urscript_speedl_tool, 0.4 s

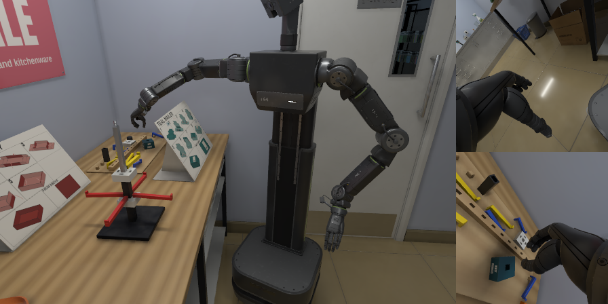R -473 437 1392, 6 94 34, -98 0 19, 23, tips 13 21 104, 20 57 106, 5 57 105, -8 34 56, -18 33 50. L 411 798 905, 0 100 0, 49 0 87, 81, tips 13 10 103, 18 -89 104, 3 -90 105, -11 -90 102, -24 -88 86. Base. Camera 1386, -1 39 92, 100 2 0

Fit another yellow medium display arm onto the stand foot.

speedl(in_tool([0.005, -0.002, -0.004, 0.00, -0.01, 0.00]), a=5) # right
rq_move(180) # right
set_thumb([0.000, 0.000, 0.000]) # right
set_index([0.000, 0.000, 0.000]) # right
set_middle([0.000, 0.000, 0.000]) # right
set_ring([0.000, 0.000, 0.000]) # right
set_little([0.000, 0.000, 0.000]) # right
speedl(in_tool([-0.002, -0.004, 0.002, -0.01, 0.00, 0.00]), a=5) # left
rq_move(0) # left
set_thumb([0.000, 0.000, 0.000]) # left
set_index([0.000, 0.000, 0.000]) # left
set_middle([0.000, 0.000, 0.000]) # left
set_ring([0.000, 0.000, 0.000]) # left
set_little([0.000, 0.000, 0.000]) # left
set_base([0.128, 0.052, 0.284])
